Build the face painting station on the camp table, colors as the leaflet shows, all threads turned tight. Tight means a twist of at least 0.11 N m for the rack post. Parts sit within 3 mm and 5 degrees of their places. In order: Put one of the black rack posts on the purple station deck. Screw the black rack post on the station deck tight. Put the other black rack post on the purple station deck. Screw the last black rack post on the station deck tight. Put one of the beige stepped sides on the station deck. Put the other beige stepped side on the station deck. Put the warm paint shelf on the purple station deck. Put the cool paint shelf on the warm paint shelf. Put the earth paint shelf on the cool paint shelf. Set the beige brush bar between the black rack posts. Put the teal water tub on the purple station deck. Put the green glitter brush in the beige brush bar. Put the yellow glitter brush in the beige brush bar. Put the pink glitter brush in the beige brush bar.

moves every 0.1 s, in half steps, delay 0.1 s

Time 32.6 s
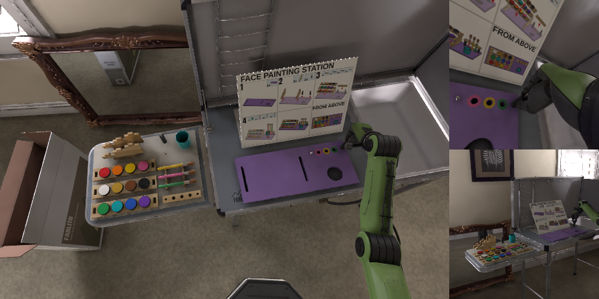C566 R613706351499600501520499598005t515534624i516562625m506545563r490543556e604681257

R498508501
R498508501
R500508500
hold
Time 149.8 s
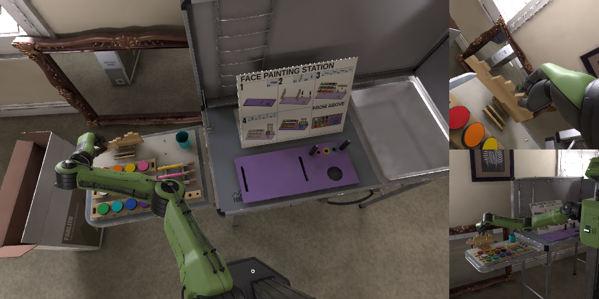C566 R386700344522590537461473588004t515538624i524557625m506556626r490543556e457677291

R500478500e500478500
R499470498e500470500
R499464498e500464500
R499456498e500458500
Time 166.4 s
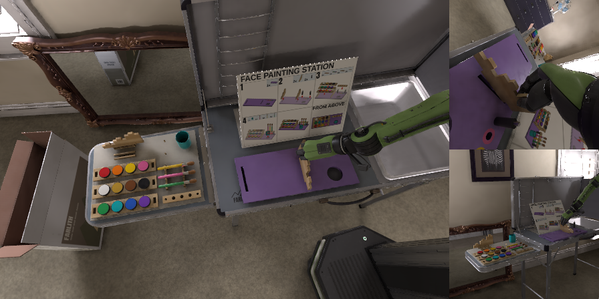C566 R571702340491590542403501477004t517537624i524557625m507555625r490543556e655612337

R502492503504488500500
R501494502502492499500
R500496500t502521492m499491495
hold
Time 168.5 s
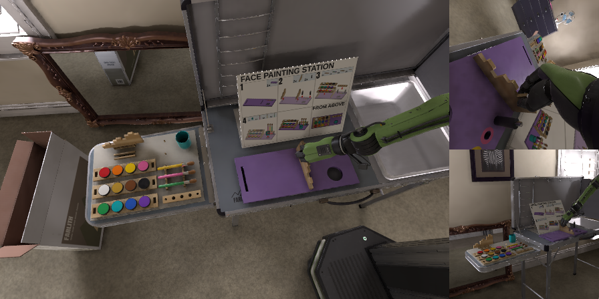C566 R571705340487589544405502468004t516537624i524557625m507555625r490543556e656614335

hold
hold
R500500500
hold
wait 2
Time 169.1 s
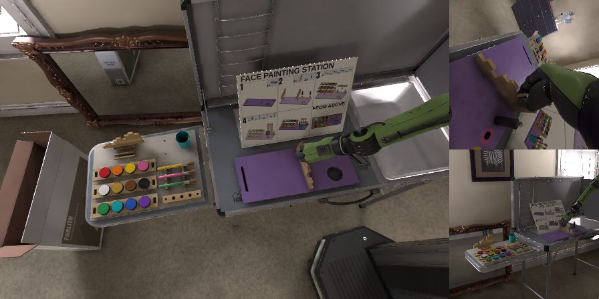C566 R571705340487589544405502468004t516537624i524557625m507555625r490543556e656614335

R500500500
hold
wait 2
Rt500515495i498493498m499494498
Rt500504499i500498500m500498500
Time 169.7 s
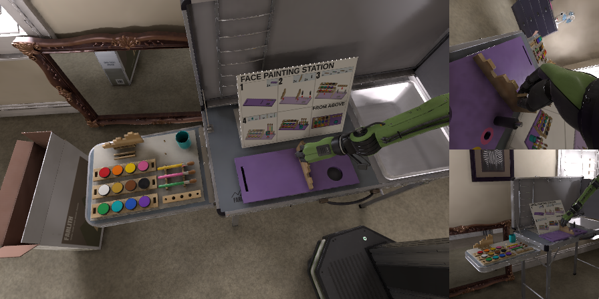C566 R571705340487589545405502468004t516537624i524557625m507555625r490543556e656614335

Rt500499500i500501500m500501500
Rt500498500i500502500m500502500
Rt500497499i500503499m500503499
Rt500495500i500504500m500505500
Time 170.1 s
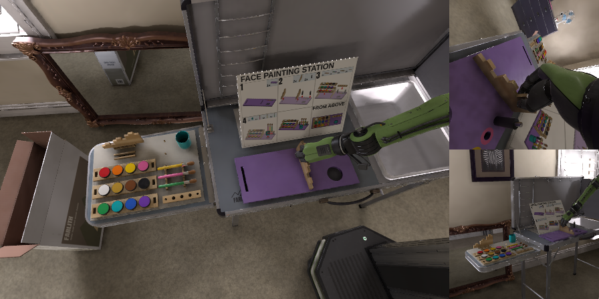C566 R571705340487589544405502468008t516535625i524559625m507557625r490543556e656614335

Rt500494500i500506500m500507500r500498505
Rt499496500i500503500r500499505
Ri500501500r500499505
Rr500499505
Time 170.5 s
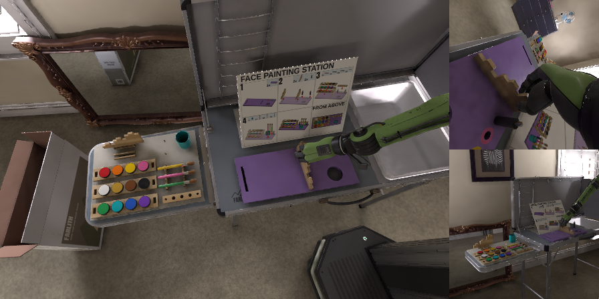C566 R571705340487589544405502468019t516530625i524564625m507563625r490541560e656614335

R500498500r500499505
R500494500
R501484502
R500466504496500498500
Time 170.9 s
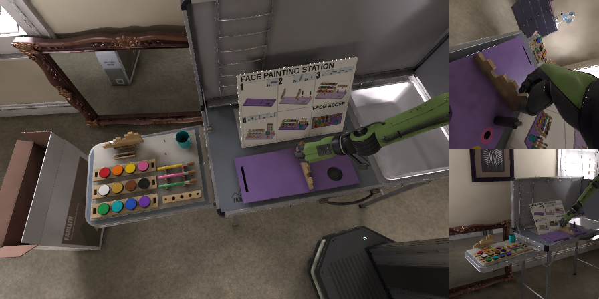C566 R571705340487589544405502468020t515529624i524564625m507564625r490540565e656614335

R499452505493502497500
R494454513493508497500
R489464521497516499500
R484476535504526502500
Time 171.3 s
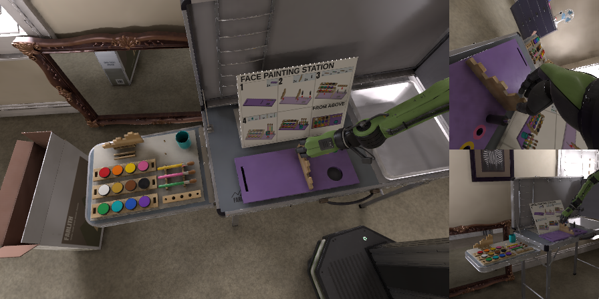C566 R571697341489590542405502470020t515529624i524564625m507564625r490541566e652603341

R484486547508532505500
R484494551510536506500
R486496550510536506500
R490496546510536506500
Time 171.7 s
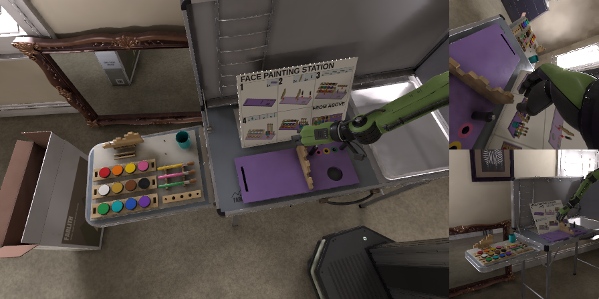C566 R568693350496588547400501491020t515529624i524564625m507564625r490541566e649602342

R491496543508538505500
R496496540508538505500
R498496536507538503500
R502496531507538503500
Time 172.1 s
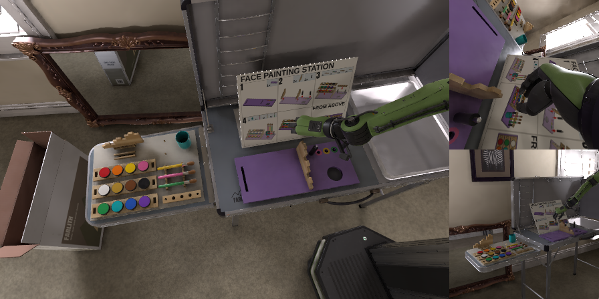C566 R567693359506586551402497517020t515529624i524564625m507564625r490541566e648608338

R505498527505538501500
R507498524505538501500
R510500520503538501500
R513500513503538501500
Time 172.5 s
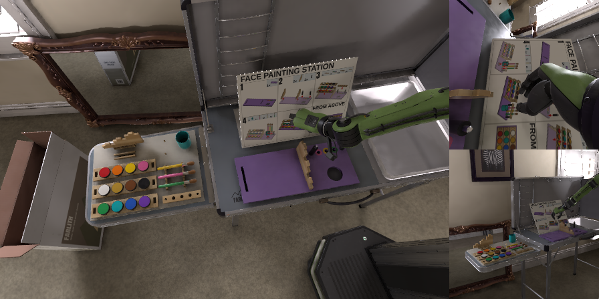C566 R569693365519584551410495543020t515529624i524564625m507564625r490541566e645615334

R515500510502538499500
R517502501502538499500
R517504497501538497500
R518504491500538496500
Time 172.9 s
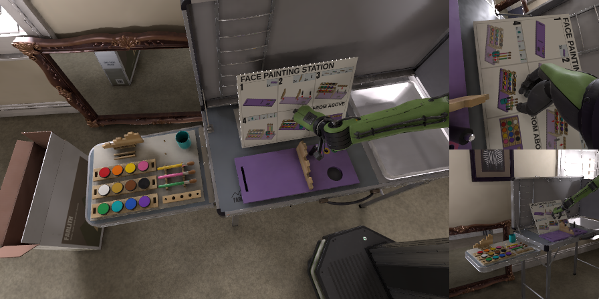C566 R572694367532583545425494566020t515529624i524564625m507564625r490541566e642620330

R517502485500538496500
R519504477500536496500
R518504475499534494500
R513502478499526494500
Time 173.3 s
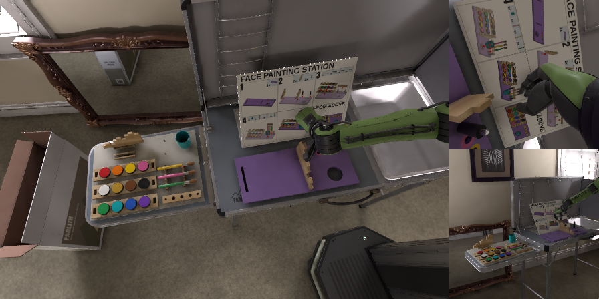C566 R576695364545583534445496584020t515529624i524564625m507564625r490541566e637625324

R507500484500518496500
R504498491499510498500
hold
R502500499
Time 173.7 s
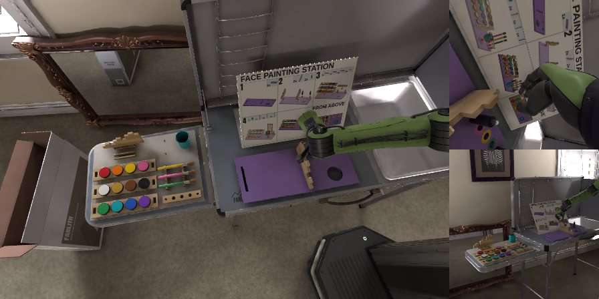C566 R578695360552581526458498591020t515529624i524564625m507564625r490541566e633627321

hold
hold
hold
B501500500
B505500499
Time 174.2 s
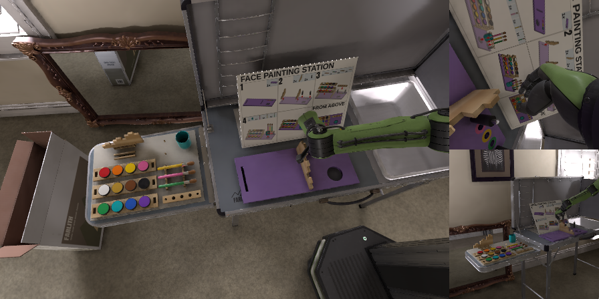C566 R578695360552581526458498591020t515529624i524564625m507564625r490541566e633627321

B511500498
B517500497
B522500496
B528500495
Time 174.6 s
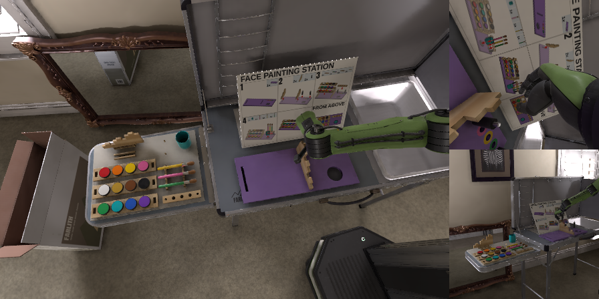C566 R576695359552582525458498591020t515529624i524564625m507564625r490541566e630627320

B533500494
B538500493
B543500492
B548500491
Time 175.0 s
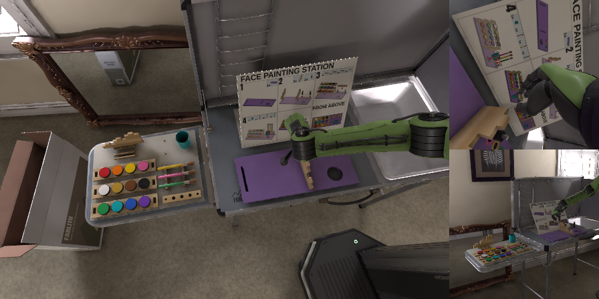C566 R565695357552581525460498591020t515529624i524564625m507564625r490541566e619627317

B552499491
B556499490
B559499490
B563499491
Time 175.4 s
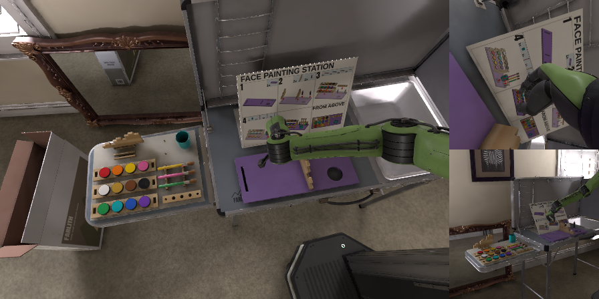C566 R548695355553581523462498593020t515529624i524564625m507564625r490541566e601627313

B567499489
B570499489
B572499488
B574499488
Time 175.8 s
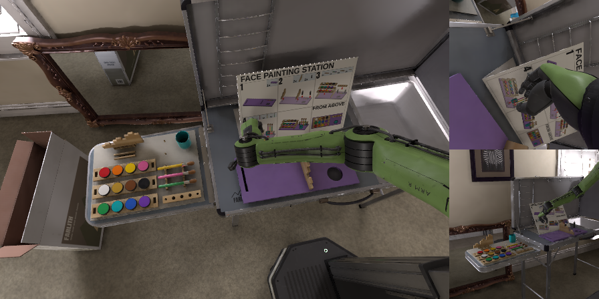C566 R526695351554581521465498594020t515529624i524564625m507564625r490541566e578627308

B576499488
B578499488
B578499487
B578499487
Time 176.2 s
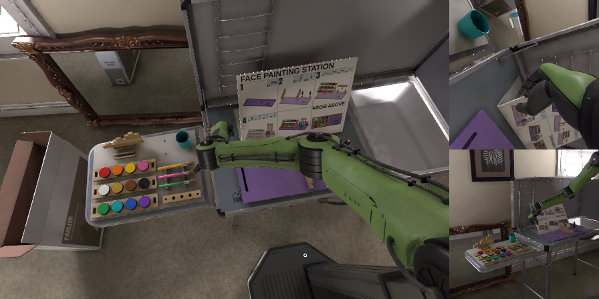C566 R501695349555581519468498595020t515529624i524564625m507564625r490541566e550627304

B578499487
B579499487
B578499487
B577499487
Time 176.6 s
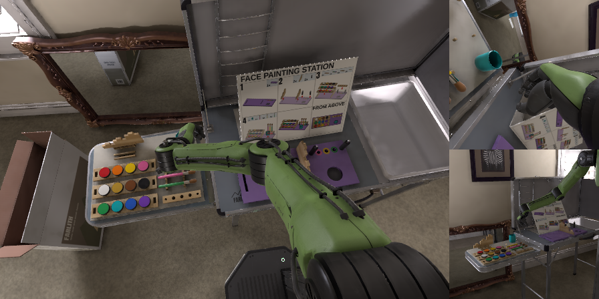C566 R474695347555581517472498596020t515529624i524564625m507564625r490541566e522627300

B575499487
B573499487
B571499489
B569499489
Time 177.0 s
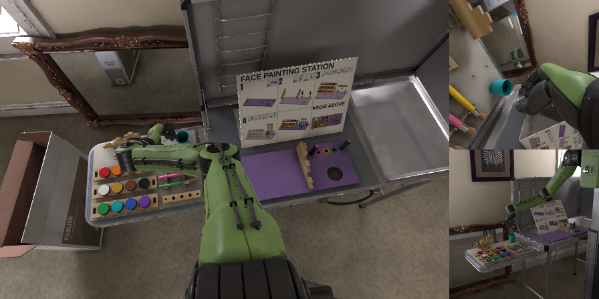C566 R449695346556581515476498597020t515529624i524564625m507564625r490541566e495627298

B566499489
B562499490
B559500491
B554500492
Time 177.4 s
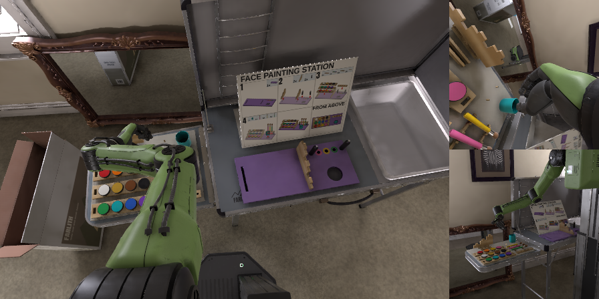C566 R426695347557581513479498598020t515529624i524564625m507564625r490541566e471627297

B550500491
B546499490
B541500492
B536500495
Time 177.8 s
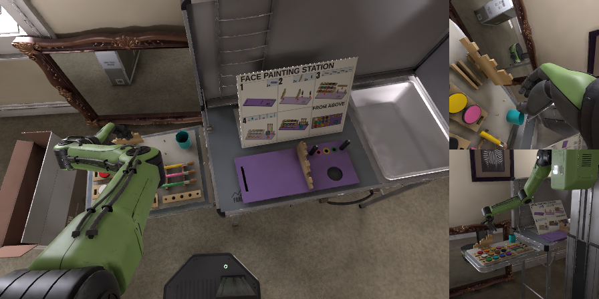C566 R409695347557581512482498598020t515529624i524564625m507564625r490541566e452627296

B531500496
B526500495
B520500496
B514500497
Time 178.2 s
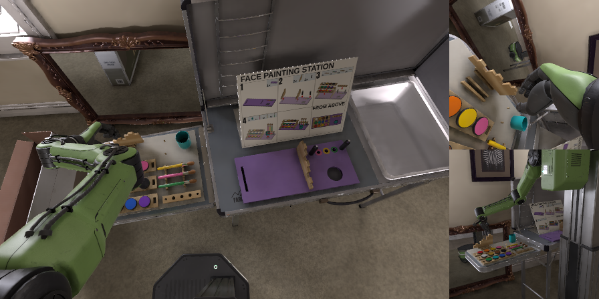C566 R398695348557581511483498599020t515529624i524564625m507564625r490541566e440627296

B508500498
hold
hold
R501500502t500501500m500499500
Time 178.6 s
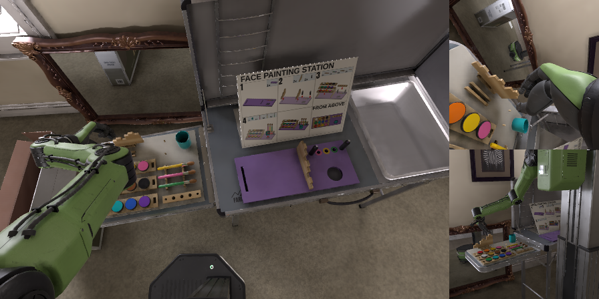C566 R394695348557581511483498599020t515529624i524564625m507564625r490541566e437627296

R504508514t500503500i499499500
R506518529t501510497i499496499m499496498r500500499
R515530549499498503500t500503499i500499500m500498499r500500501
R522538561499496505500t500508498i500496499m500496499r500500498
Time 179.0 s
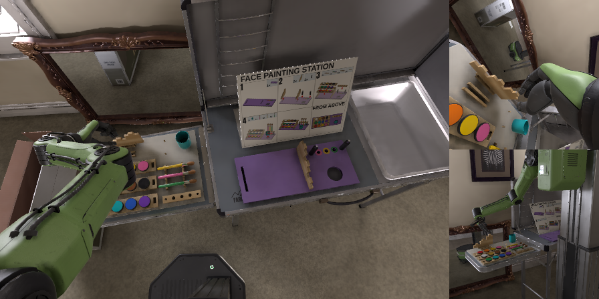C566 R395697351557581511483499599015t515533624i523563625m506563625r490541565e436627296

R524534556t499497501i500501500m500501501r500500501
R519522540499498503500t500504499i499498499m500498499r500500499
R510510520t500494502i500502501m500502501r500500501
R504502507
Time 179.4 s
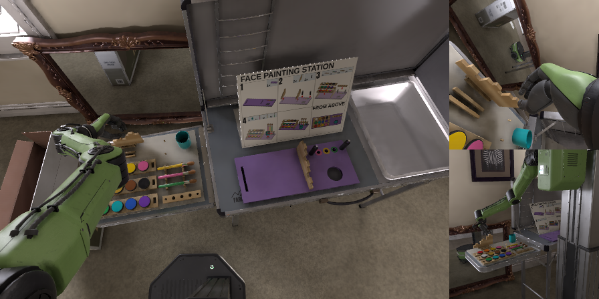C566 R400704362555583510482500598010t515536623i523561624m506561624r490541565e432627296

hold
hold
hold
hold
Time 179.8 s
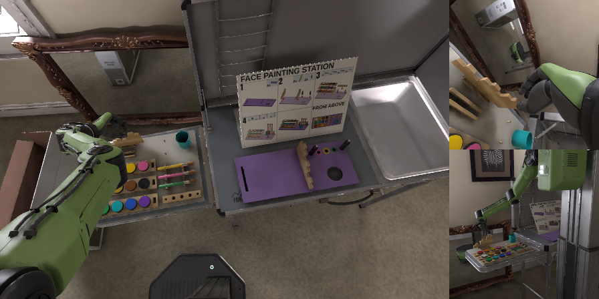C566 R400704363555583511482499598016t515532625i523562625m506562625r490541566e432627296

hold
R497498499
hold
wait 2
R500510500499498503500
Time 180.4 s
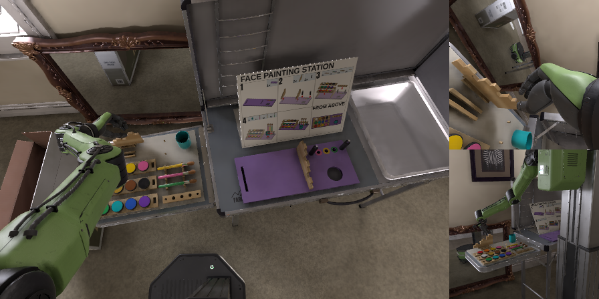C566 R400704363555583511481499598016t515532625i523562625m506562625r490541566e432627296

R502524499500498507500
R502536499497500511500
R502540499497500514500
R502536499498500513500
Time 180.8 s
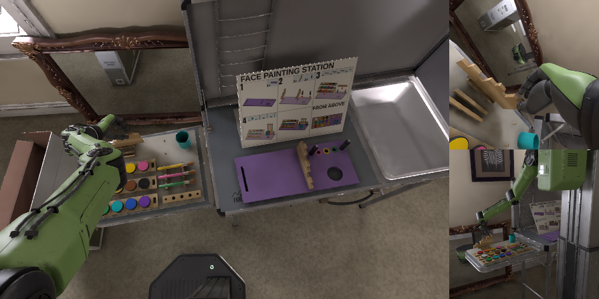C566 R400709363550586510481500598016t515532625i523562625m506562625r490541566e432627295

R502530499499500510500
R500518500497500507500
R500512500498500504500
hold
